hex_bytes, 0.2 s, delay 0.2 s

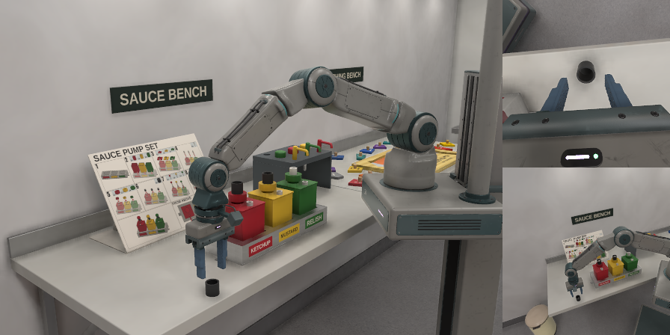R -97 498 1014, 0 100 0, -66 0 -75, 55. Base. Camera 564, 0 25 97, 100 1 0

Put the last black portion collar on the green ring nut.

7FD8008DE8008008007FD800800800
